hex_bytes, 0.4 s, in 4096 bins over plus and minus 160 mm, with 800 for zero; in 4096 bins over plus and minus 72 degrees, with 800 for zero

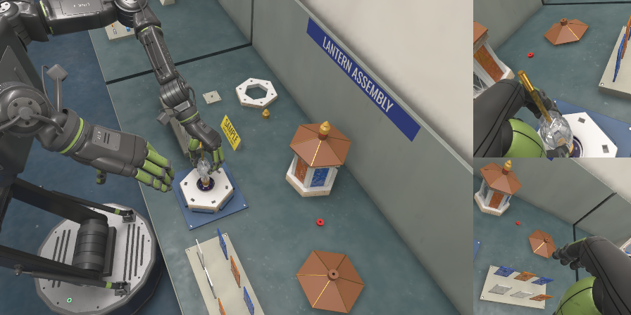R -183 530 362, 0 100 0, 100 0 10, 96, tips 15 -12 123, 21 106 124, 4 106 125, -13 107 122, -28 104 102. L -96 837 605, -12 93 -33, -95 -1 33, 30, tips 15 -25 124, 24 -70 125, 7 -70 125, -10 -42 57, -22 -41 51. Base. Camera 1731, 0 80 61, 100 0 0

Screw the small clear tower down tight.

8007FB7FE8008008000008008008008008008008008008008008008008008008007FC7EE80074E7F79E9D8D8097BB7F17F78158017FC8148017FC7EB7F37F97EF7F8800800800
